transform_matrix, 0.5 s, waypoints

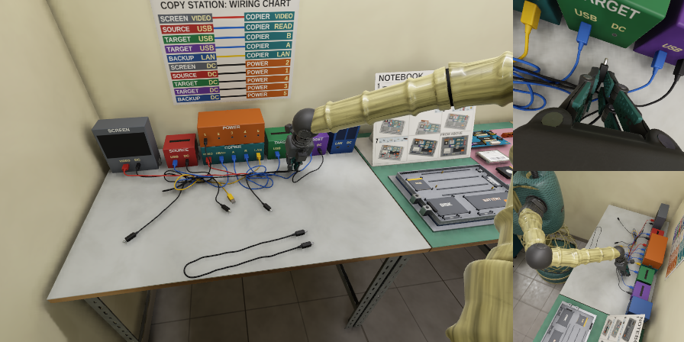R 776 -381 843, 38 -6 -92, -17 -98 0, 11. Base. Head -18 40. Camera 131 -28 1413, 73 -24 -64, -31 -95 0
matrix: 0.909 -0.173 0.378 0.776 -0.161 -0.985 -0.063 -0.381 0.384 -0.004 -0.923 0.843; gripper: 0.011
base: 0.000 0.000 0.000
head: -0.320 0.699

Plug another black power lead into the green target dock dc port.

matrix: 0.909 -0.175 0.378 0.777 -0.160 -0.985 -0.072 -0.383 0.385 0.005 -0.923 0.835; gripper: 0.008
